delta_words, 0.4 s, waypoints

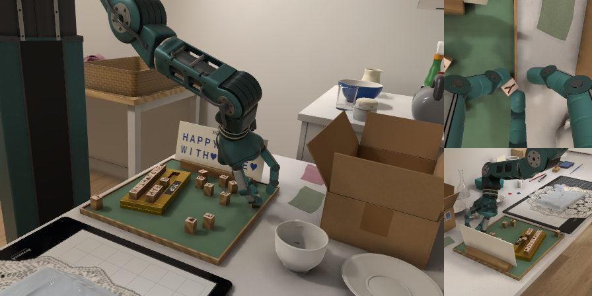R 107 355 707, 46 88 6, 55 -23 -80, 23, tips 0 -20 153, 18 10 153, -17 10 153. Base. Camera 399, 3 35 94, 100 -8 0

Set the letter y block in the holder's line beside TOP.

R left 1 down 4 tipaway 0 close 14t500507497i493495497m508496497 B500500500
